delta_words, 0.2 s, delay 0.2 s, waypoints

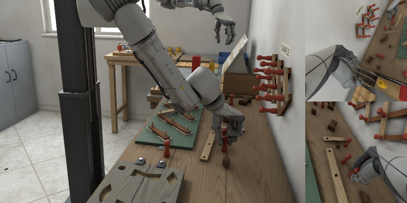R 231 406 792, 0 100 0, 93 0 37, 12, tips 16 36 134, 26 64 136, 7 64 135, -11 44 72. L 360 167 1428, 0 100 0, -60 0 80, 46, tips 13 -20 134, 26 -82 135, 6 -81 135, -11 -43 71. Camera 1275, 0 33 95, 100 0 0

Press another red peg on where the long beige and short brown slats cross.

R down 2 tipaway 1 close 12t501510497i499493498m500494498r500500497 L up 1 open 1t500500500i500500500m500500500r500500499
